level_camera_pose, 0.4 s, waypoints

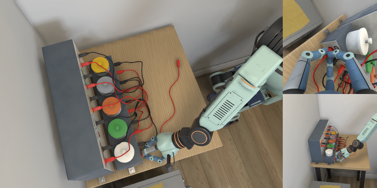R -3 978 106, -72 67 -21, -56 -37 74, 3, tips 0 -14 146, 1 1 140, -12 7 146. Camera 1026, -2 94 33, 100 2 0
R499744277428567479444463574003t500500500i500500500m500500500

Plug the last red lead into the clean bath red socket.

R513736283426566489455463581011t500497500i507503503m498500500
